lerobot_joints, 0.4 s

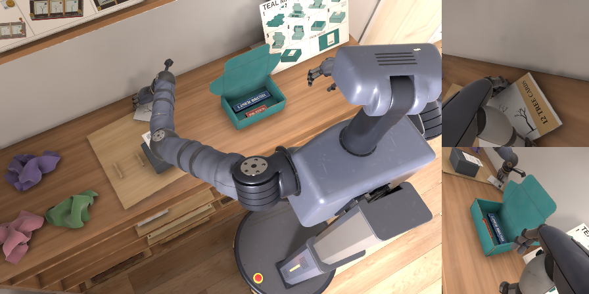R joints 27 80 -39 137 72 -41 4, 398 -199 191, 11 14 -98, 64 75 18, 55, tips 15 11 124, 23 81 125, 6 81 126, -10 40 67, -21 39 59. L joints 61 34 -73 54 37 -69 88, 678 381 16, 0 -8 -100, -53 -85 7, 96, tips 18 -1 126, 21 -118 117, 4 -117 120, -13 -117 116, -29 -112 96. Torso joints 774. Base. Camera -151 394 1171, 41 -15 -90, -37 -93 -1
{"right_j1.pos": 26.9, "right_j2.pos": 79.8, "right_j3.pos": -39.1, "right_j4.pos": 136.6, "right_j5.pos": 72.3, "right_j6.pos": -41.4, "right_j7.pos": 4.3, "right_grip.pos": 57, "right_thumb_x.pos": 14.9, "right_thumb_y.pos": 11.2, "right_thumb_z.pos": 124.0, "right_index_x.pos": 23.4, "right_index_y.pos": 81.3, "right_index_z.pos": 125.3, "right_middle_x.pos": 6.4, "right_middle_y.pos": 81.2, "right_middle_z.pos": 125.6, "right_ring_x.pos": -10.0, "right_ring_y.pos": 40.0, "right_ring_z.pos": 66.6, "right_little_x.pos": -21.2, "right_little_y.pos": 39.3, "right_little_z.pos": 59.4, "left_j1.pos": 60.6, "left_j2.pos": 34.0, "left_j3.pos": -72.8, "left_j4.pos": 53.7, "left_j5.pos": 36.5, "left_j6.pos": -69.0, "left_j7.pos": 88.0, "left_grip.pos": 100, "left_thumb_x.pos": 17.9, "left_thumb_y.pos": -0.8, "left_thumb_z.pos": 126.1, "left_index_x.pos": 21.3, "left_index_y.pos": -117.6, "left_index_z.pos": 117.4, "left_middle_x.pos": 3.7, "left_middle_y.pos": -117.2, "left_middle_z.pos": 119.5, "left_ring_x.pos": -12.8, "left_ring_y.pos": -117.1, "left_ring_z.pos": 115.8, "left_little_x.pos": -28.6, "left_little_y.pos": -112.5, "left_little_z.pos": 96.4, "t1.pos": 773.5, "forward.pos": 0.0, "left.pos": 0.0, "turn_left.pos": 0.0}

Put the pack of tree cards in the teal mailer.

{"right_j1.pos": 26.9, "right_j2.pos": 79.8, "right_j3.pos": -39.1, "right_j4.pos": 136.6, "right_j5.pos": 72.2, "right_j6.pos": -41.4, "right_j7.pos": 4.3, "right_grip.pos": 57, "right_thumb_x.pos": 15.0, "right_thumb_y.pos": 12.0, "right_thumb_z.pos": 124.0, "right_index_x.pos": 23.3, "right_index_y.pos": 81.2, "right_index_z.pos": 125.3, "right_middle_x.pos": 6.4, "right_middle_y.pos": 81.2, "right_middle_z.pos": 125.6, "right_ring_x.pos": -10.0, "right_ring_y.pos": 40.1, "right_ring_z.pos": 66.3, "right_little_x.pos": -21.6, "right_little_y.pos": 39.3, "right_little_z.pos": 58.7, "left_j1.pos": 62.5, "left_j2.pos": 36.5, "left_j3.pos": -71.5, "left_j4.pos": 59.1, "left_j5.pos": 37.2, "left_j6.pos": -73.6, "left_j7.pos": 87.5, "left_grip.pos": 90, "left_thumb_x.pos": 17.1, "left_thumb_y.pos": -10.8, "left_thumb_z.pos": 127.4, "left_index_x.pos": 21.4, "left_index_y.pos": -113.3, "left_index_z.pos": 119.3, "left_middle_x.pos": 3.7, "left_middle_y.pos": -113.5, "left_middle_z.pos": 120.5, "left_ring_x.pos": -12.8, "left_ring_y.pos": -115.2, "left_ring_z.pos": 116.7, "left_little_x.pos": -28.5, "left_little_y.pos": -112.5, "left_little_z.pos": 96.4, "t1.pos": 773.6, "forward.pos": 0.0, "left.pos": 0.0, "turn_left.pos": 0.0}
